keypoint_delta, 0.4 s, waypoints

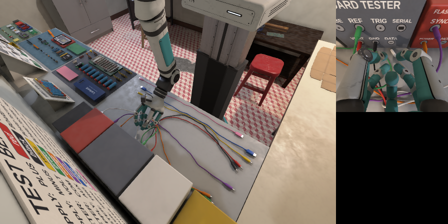R -130 600 375, -49 61 -62, -15 64 76, 25, tips 0 -29 147, 26 -9 146, 7 10 147, 12 -17 93, -12 -4 147. Base. Camera 669, -2 80 60, 100 3 0

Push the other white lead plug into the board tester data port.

R434532489566512482549505470t500500500i500500500m500500500r500500500l500500500 B500500500
